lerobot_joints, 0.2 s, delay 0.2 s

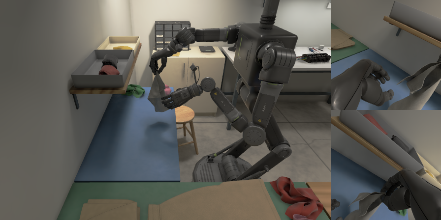R joints 87 8 -77 94 41 -100 82, 515 45 1122, 15 -2 -99, 98 -10 15, 0, tips 16 43 123, 21 56 125, 4 54 124, -13 51 121, -27 53 110. L joints 8 18 -26 130 -12 -73 101, 469 122 1015, 62 -57 -54, -68 -74 0, 23, tips 15 -28 124, 21 -66 125, 4 -66 126, -13 -66 122, -28 -68 109. Torso joints 369. Base. Camera 480 1033 1538, -1 -84 -55, -100 1 0
{"right_j1.pos": 87.0, "right_j2.pos": 8.1, "right_j3.pos": -77.4, "right_j4.pos": 94.3, "right_j5.pos": 41.1, "right_j6.pos": -99.8, "right_j7.pos": 82.0, "right_grip.pos": 0, "right_thumb_x.pos": 15.8, "right_thumb_y.pos": 42.7, "right_thumb_z.pos": 122.7, "right_index_x.pos": 21.2, "right_index_y.pos": 56.2, "right_index_z.pos": 125.2, "right_middle_x.pos": 4.3, "right_middle_y.pos": 54.0, "right_middle_z.pos": 124.2, "right_ring_x.pos": -12.5, "right_ring_y.pos": 51.0, "right_ring_z.pos": 121.2, "right_little_x.pos": -27.2, "right_little_y.pos": 52.8, "right_little_z.pos": 109.6, "left_j1.pos": 8.3, "left_j2.pos": 18.2, "left_j3.pos": -25.7, "left_j4.pos": 130.2, "left_j5.pos": -11.8, "left_j6.pos": -72.9, "left_j7.pos": 101.0, "left_grip.pos": 24, "left_thumb_x.pos": 15.2, "left_thumb_y.pos": -27.8, "left_thumb_z.pos": 124.5, "left_index_x.pos": 20.9, "left_index_y.pos": -65.9, "left_index_z.pos": 125.5, "left_middle_x.pos": 4.0, "left_middle_y.pos": -66.1, "left_middle_z.pos": 125.7, "left_ring_x.pos": -12.6, "left_ring_y.pos": -65.5, "left_ring_z.pos": 121.6, "left_little_x.pos": -27.6, "left_little_y.pos": -68.2, "left_little_z.pos": 109.4, "t1.pos": 368.7, "forward.pos": 0.0, "left.pos": 0.0, "turn_left.pos": 0.0}

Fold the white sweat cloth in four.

{"right_j1.pos": 87.1, "right_j2.pos": 8.1, "right_j3.pos": -77.4, "right_j4.pos": 94.2, "right_j5.pos": 41.1, "right_j6.pos": -99.8, "right_j7.pos": 82.0, "right_grip.pos": 0, "right_thumb_x.pos": 16.6, "right_thumb_y.pos": 51.0, "right_thumb_z.pos": 119.5, "right_index_x.pos": 20.6, "right_index_y.pos": 48.7, "right_index_z.pos": 122.3, "right_middle_x.pos": 4.4, "right_middle_y.pos": 52.8, "right_middle_z.pos": 124.0, "right_ring_x.pos": -12.5, "right_ring_y.pos": 50.9, "right_ring_z.pos": 121.2, "right_little_x.pos": -27.2, "right_little_y.pos": 52.7, "right_little_z.pos": 109.6, "left_j1.pos": 10.9, "left_j2.pos": 12.8, "left_j3.pos": -28.5, "left_j4.pos": 126.5, "left_j5.pos": -18.9, "left_j6.pos": -76.0, "left_j7.pos": 103.0, "left_grip.pos": 22, "left_thumb_x.pos": 15.2, "left_thumb_y.pos": -28.7, "left_thumb_z.pos": 124.5, "left_index_x.pos": 21.0, "left_index_y.pos": -64.6, "left_index_z.pos": 125.0, "left_middle_x.pos": 4.0, "left_middle_y.pos": -65.2, "left_middle_z.pos": 125.2, "left_ring_x.pos": -12.7, "left_ring_y.pos": -65.9, "left_ring_z.pos": 121.6, "left_little_x.pos": -27.0, "left_little_y.pos": -67.7, "left_little_z.pos": 109.5, "t1.pos": 368.7, "forward.pos": 0.0, "left.pos": 0.0, "turn_left.pos": 0.0}
